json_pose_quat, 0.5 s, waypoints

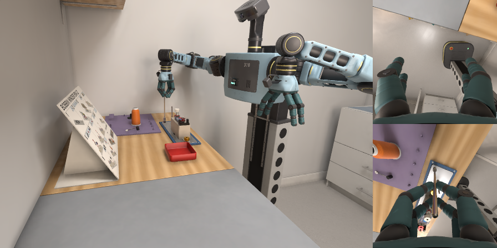R 342 -365 180, 0 0 -100, -99 -15 0, 1, tips 18 -9 131, 19 9 131, -19 5 130, -19 -7 130. L 285 360 219, 0 0 -100, 0 -100 0, 112, tips 19 66 131, 19 -66 131, -19 -66 131, -19 66 131. Base. Camera 921 826 406, -49 -82 -29, -86 51 2
{"right": {"position": [0.342, -0.365, 0.180], "rotation": [0.001, 0.757, -0.653, -0.001], "gripper": 0.001, "thumb": [0.018, -0.009, 0.131], "index": [0.019, 0.009, 0.131], "middle": [-0.019, 0.005, 0.130], "ring": [-0.019, -0.007, 0.130]}, "left": {"position": [0.285, 0.360, 0.219], "rotation": [0.000, -1.000, 0.000, 0.001], "gripper": 0.112, "thumb": [0.019, 0.066, 0.131], "index": [0.019, -0.066, 0.131], "middle": [-0.019, -0.066, 0.131], "ring": [-0.019, 0.066, 0.131]}, "base": [0.000, 0.000, 0.000]}

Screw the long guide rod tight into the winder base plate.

{"right": {"position": [0.361, -0.376, 0.181], "rotation": [0.000, 0.194, -0.981, -0.002], "gripper": 0.000, "thumb": [0.018, 0.001, 0.127], "index": [0.019, -0.006, 0.124], "middle": [-0.019, -0.007, 0.124], "ring": [-0.019, 0.006, 0.124]}, "left": {"position": [0.285, 0.359, 0.220]}, "base": [0.000, 0.000, -0.001]}
